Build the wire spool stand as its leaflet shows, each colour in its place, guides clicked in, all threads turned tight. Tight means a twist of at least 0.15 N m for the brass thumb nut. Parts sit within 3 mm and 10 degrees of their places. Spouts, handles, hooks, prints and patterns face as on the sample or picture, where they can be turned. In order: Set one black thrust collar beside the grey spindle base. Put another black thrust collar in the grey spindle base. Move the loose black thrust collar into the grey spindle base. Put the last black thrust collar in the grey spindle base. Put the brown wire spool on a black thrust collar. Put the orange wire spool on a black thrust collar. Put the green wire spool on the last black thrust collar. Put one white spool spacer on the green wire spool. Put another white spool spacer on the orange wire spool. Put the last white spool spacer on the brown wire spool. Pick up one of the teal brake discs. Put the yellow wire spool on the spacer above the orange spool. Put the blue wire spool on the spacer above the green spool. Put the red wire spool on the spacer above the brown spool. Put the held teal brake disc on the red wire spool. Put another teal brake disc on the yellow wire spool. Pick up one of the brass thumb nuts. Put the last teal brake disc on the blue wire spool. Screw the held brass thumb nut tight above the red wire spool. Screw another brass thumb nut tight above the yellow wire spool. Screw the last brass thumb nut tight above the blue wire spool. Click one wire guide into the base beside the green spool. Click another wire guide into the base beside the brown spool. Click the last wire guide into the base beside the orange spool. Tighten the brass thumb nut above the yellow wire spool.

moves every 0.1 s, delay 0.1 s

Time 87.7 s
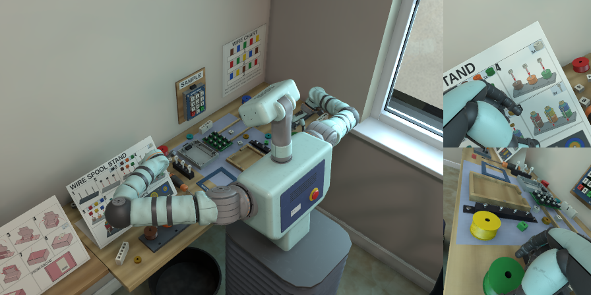C542 R587854664503595469400500491039t513504605i513574605m505537562e628792616 L431818563517595525582500443024t512486605i513435606m505464562e424763467

R499505499t500504500i500495500
R499501499t500504500i500495500
Rt500504500i500495500
Rt500503500i500495500
Rt500499500i500499500
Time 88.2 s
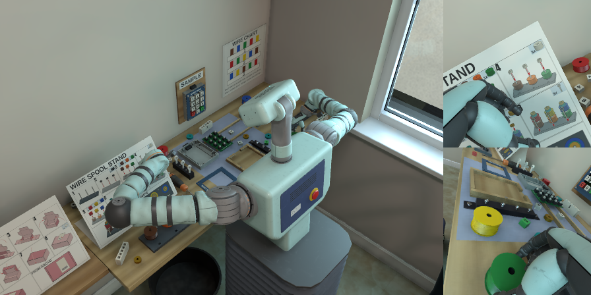C542 R586856664503595469400500491032t512508605i513568605m505537562e627793616 L431818563517595525582500443024t512486605i513435606m505464562e424763467

Rt500504500i500496500
Rt501509499i501492499m500500497
Rt501512499i501490499
hold
Rt501512499i501488498m500500497
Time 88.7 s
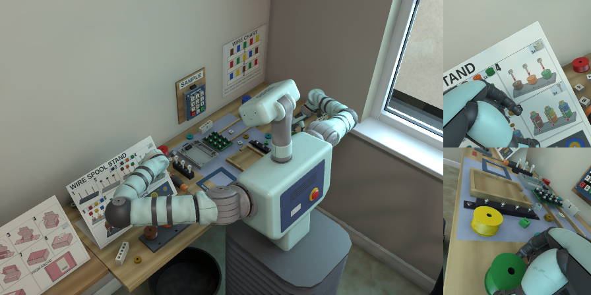C542 R586856664503595469400500491030t513509604i513567605m505537559e627793616 L431818563517595525582500443024t512486605i513435606m505464562e424763467

hold
Rm500500497
hold
Rm500500498
hold
Rm500500498
R500494498
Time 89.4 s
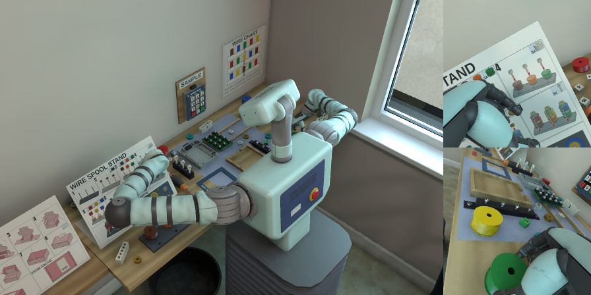C542 R586856664503595469400500491030t513509604i513566605m505537555e627793616 L431818563517595525582500443024t512486605i513435606m505464562e424763467

R499489498
R497480496m500501499
R493469492e511486497
R485466484e514487494
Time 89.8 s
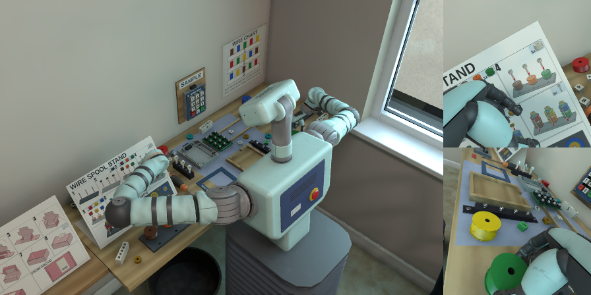C542 R585850663503595469400500491030t513509604i513566605m505538553e631788615 L431818563517595525582500443024t512486605i513435606m505464562e424763467

R475472475
R467480468
R463487465
R461491464
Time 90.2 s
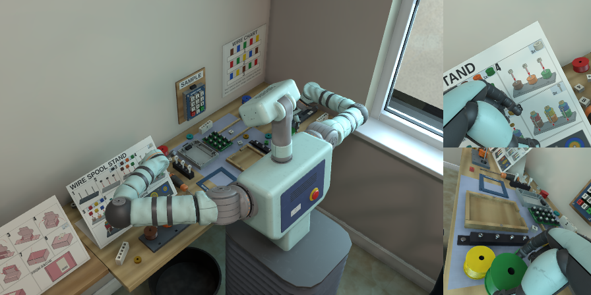C542 R573840652503595470400501491030t513509604i513566605m505538553e636783612 L431818563517595525582500443024t512486605i513435606m505464562e424763467

R461492464
R461491463
R461491463
R461492463
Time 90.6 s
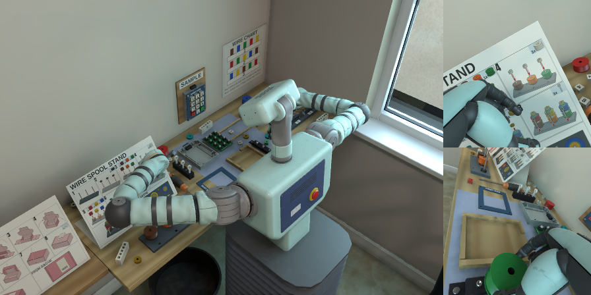C542 R556837636504595470400501491030t513509604i513566605m505538553e635783613 L431818563517595525582500443024t512486605i513435606m505464562e424763467

R461492464
R461492464
R461491464
R461491464
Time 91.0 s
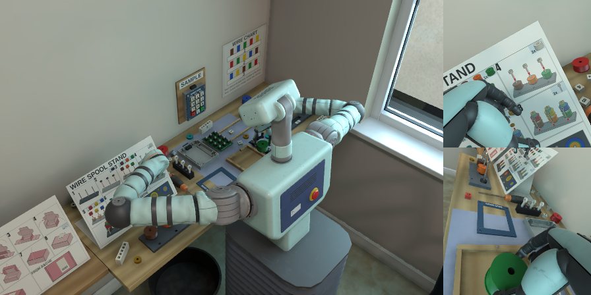C542 R539834620504595470400501491030t513509604i513566605m505538553e628785617 L431818563517595525582500443024t512486605i513435606m505464562e424763467

R461491463
R461492463
R461492464
R461491464e457522511
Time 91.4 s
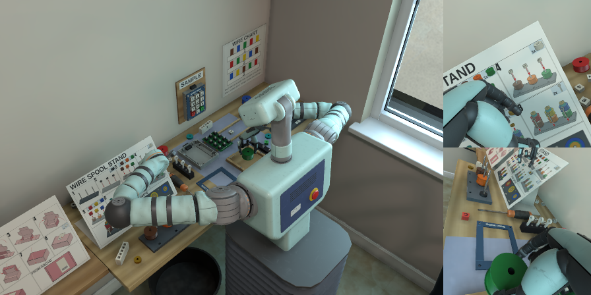C542 R522831605503595470400501491030t513509604i513566605m505538553e614792624 L431818563517595525582500443024t512486605i513435606m505464562e424763467

R461491464e453522509
R461491464e450519506
R461491464e447516503
R462492463e446513500
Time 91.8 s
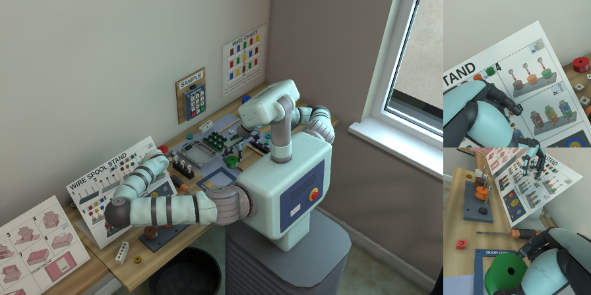C542 R505828589503595469400501491030t513509604i513566605m505538553e593800626 L430818563517595525582500443024t512486605i513435606m505464562e424763467

R462492463e445511497
R462491464e445508493
R462492465e446505489
R462492464e447503486
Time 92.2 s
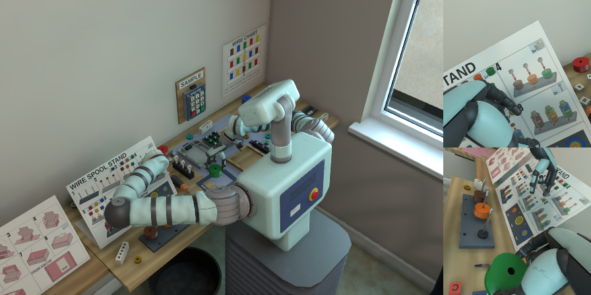C542 R488825573503595469400501491030t513509604i513566605m505538553e568803624 L430818563517595525582500443024t512486605i513435606m505464562e424763467

R462492464e448501483
R463492465e451499480
R464492465e454497477
R468494469
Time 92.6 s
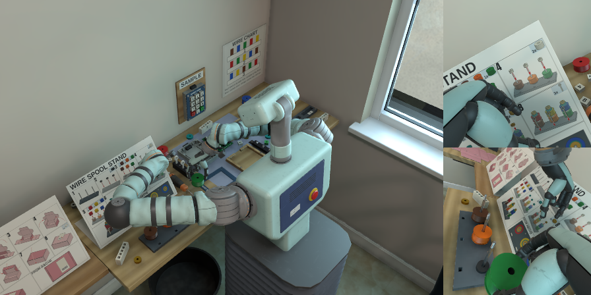C542 R471823558503595469400501491030t513509604i513566605m505538553e546802615 L430818563517595525582500443024t512486605i513435606m505464562e424763467

R475499476
R484505485
R493509493
R499508498
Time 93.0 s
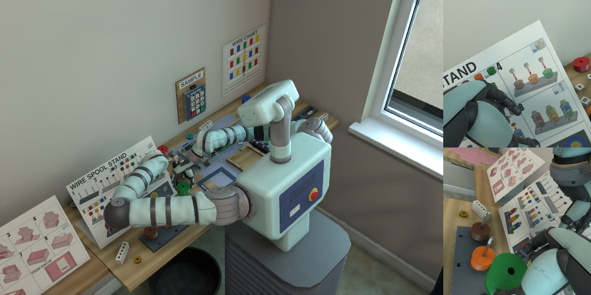C542 R461824548503595470400501491030t513509604i513566605m505538553e538803608 L430818563517595525582500443024t512486605i513435606m505464562e424763467

R501504500
hold
hold
hold
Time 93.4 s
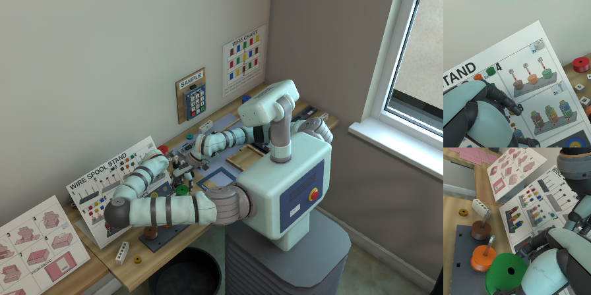C542 R460826548503595469400500491030t513509604i513566605m505538553e539804608 L430818563517595525582500443024t512486605i513435606m505464562e424763467

hold
hold
R502498502
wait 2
R502498500
